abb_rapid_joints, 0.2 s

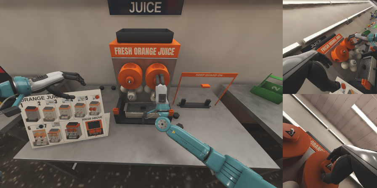R joints 42 16 -56 93 -94 -56 108, 616 -64 316, 100 3 2, -2 -1 100, 43, tips 14 17 124, 24 76 125, 5 76 124. L joints 25 42 21 122 80 -75 -14, 487 303 343, 45 -35 -82, -65 49 -57, 56, tips 15 -11 124, 24 -82 125, 7 -82 125. Torso joints 280. Base. Head 3 39. Camera 164 4 595, 77 4 -63, 5 -100 0
T_ROB_R: MoveAbsJ [42.0,16.4,-56.3,92.8,-93.8,-56.5,107.6], vmax, fine, tool0;
T_ROB_R: g_MoveTo 43.4;
T_ROB_R: Set_thumb [14.1,17.4,124.1];
T_ROB_R: Set_index [23.9,75.9,125.1];
T_ROB_R: Set_middle [5.3,75.7,124.5];
T_ROB_L: MoveAbsJ [25.2,42.4,21.4,122.5,80.5,-74.6,-14.5], vmax, fine, tool0;
T_ROB_L: g_MoveTo 56.5;
T_ROB_L: Set_thumb [15.3,-10.8,124.2];
T_ROB_L: Set_index [23.5,-82.4,125.2];
T_ROB_L: Set_middle [6.6,-82.1,125.0];
Set_torso [279.6];
Set_base [0.0,0.0,0.0];
Set_head [2.8,39.4];

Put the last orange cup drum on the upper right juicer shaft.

T_ROB_R: MoveAbsJ [42.0,16.4,-56.3,92.6,-93.9,-56.5,107.7], vmax, fine, tool0;
T_ROB_R: g_MoveTo 58.9;
T_ROB_R: Set_thumb [15.1,8.2,124.1];
T_ROB_R: Set_index [23.9,82.4,125.1];
T_ROB_R: Set_middle [5.8,83.4,125.0];
T_ROB_L: g_MoveTo 56.6;
T_ROB_L: Set_thumb [15.1,-10.4,124.2];
T_ROB_L: Set_index [23.5,-82.7,125.3];
T_ROB_L: Set_middle [6.5,-82.2,125.0];
Set_base [0.0,0.1,0.0];
Set_head [2.7,39.4];
